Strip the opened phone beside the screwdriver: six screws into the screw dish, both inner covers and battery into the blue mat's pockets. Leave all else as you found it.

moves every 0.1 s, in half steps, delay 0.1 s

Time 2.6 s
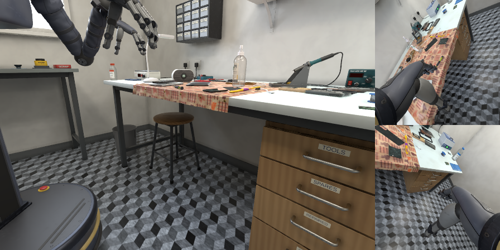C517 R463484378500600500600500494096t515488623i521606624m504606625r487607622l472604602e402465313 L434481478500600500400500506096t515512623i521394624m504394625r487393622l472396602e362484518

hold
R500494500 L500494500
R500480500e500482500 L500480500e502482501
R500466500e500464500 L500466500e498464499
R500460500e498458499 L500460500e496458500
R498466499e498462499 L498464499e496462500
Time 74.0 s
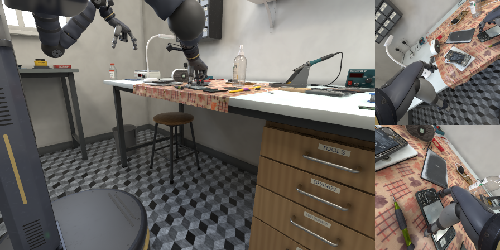C517 R508519486501600501545498589096t516488623i523606624m506606625r490540567l479539559e498470383 L417472518500600500425500434096t515512623i523394624m506394625r490460567l479461560e338475496

R503502499499478502500r500500499
R503502499499480502500
R503502499499482502500i500499500
R503502499500486500500i500498501
hold
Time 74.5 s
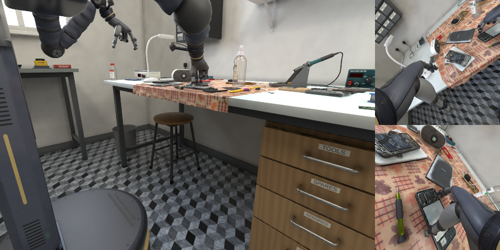C517 R509519486501600501526499597096t515488623i524606624m506606625r490540566l479539559e502466382 L417472518500600500425500434096t515512623i523394624m506394625r490460567l479461560e338475496

R500502500499498502500
Rt500501500
Ri500499500m500499501
hold
hold
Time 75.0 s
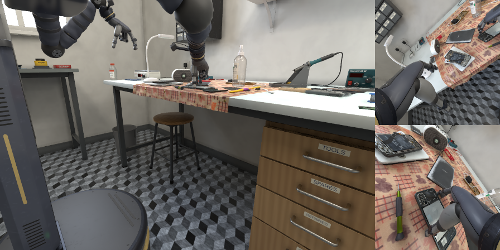C517 R510519486501600502523498597096t514489623i524604625m506606625r490540566l479539559e502466382 L417472518500600500425500434096t515512623i523394624m506394625r490460567l479461560e338475496

Ri500501500
hold
Rm501499500
Rt500499500
R500502500
R500490500
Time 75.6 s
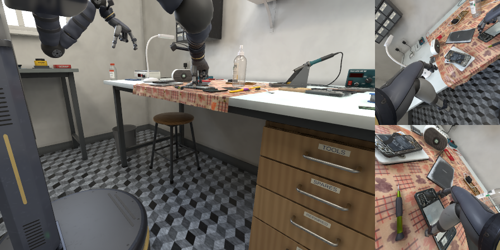C517 R510519486501600502523498597096t515489623i524605625m506605626r490540566l479539559e502466382 L417472518500600500425500434096t515512623i523394624m506394625r490460567l479461560e338475496

R498476499m500499500
R500466500m499500500
R501462498t500508502i500497501m499498500
R505440496t500517502i500488501m500490500
R511416486500502500500m500489500
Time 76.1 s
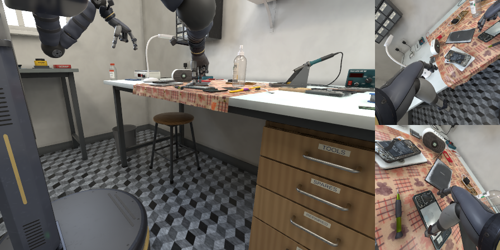C517 R509513486500600501523499597096t515489623i524604625m506604626r490540566l479539559e504464381 L417472518500600500425500434096t515512623i523394624m506394625r490460567l479461560e338475496

R525418461500506500500t500511500i500490500m500489500e532466466
R540434438499510502500t500507499i500491499m500489499e531466444 L504502498t500497501i500506501m500503500
R550444425499514502500t500503500i500499500m500498500 L534512481500504500500t500489501i500515501m500512500
R551446424500514500500t501521498i499490500m500490499r500500498l500500498 L568526465500508500500t500488501i501514501m500512500
R550448425499514502500t500501500i500499500m500499500r500501500l499500500 L585532460500510500500t500488500i501511500m500512500
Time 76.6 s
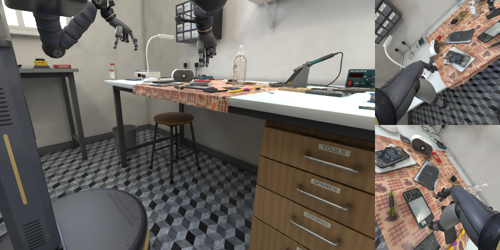C517 R518493474500600501530499595065t515508624i524588626m506588625r490540566l479539559e511456370 L420473516500600500424500435094t515508624i523402626m506398625r490460567l479461560e340476497

R550448425497514501500t501517498i499490500m500490499r500500499l500500499 L589532458500510500500t500489500i500511500m500512500
R550446425498512499500t500491500i501500499m500500501r500500501l500500501 L588532456500510500500t500487500i500511500m500512500
R550446425500512500500 L585532457501512498500t500493500i500504500m500511500
R550446425499514502500i501503500 L585532457501512498500t500495500i500503500m500505500
R548448429499514502500 L585534457501510498500t500501500i500501500m501500500
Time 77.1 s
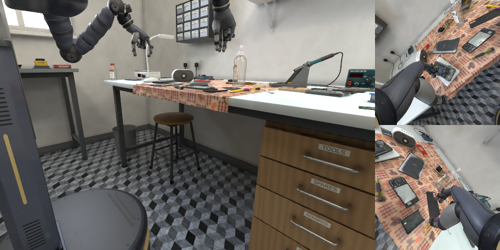C517 R532478453501600501542499591054t515514624i524582625m506583626r490540566l479539559e515446352 L444482505499600500418499443056t515489624i524419626m506418625r490460567l479461560e360481496

R530466453m500500499 L585534457499510497500t500491499i500506499m500503499r500500499l500500499
L585532457498510499500t500498500i500501500m500501500
L585532460500510500500t500492499i500504499m500505499
R501502503 L585534460501510498500t500501500i500498500m500500501
L585534457499510497500m500499500e558496487
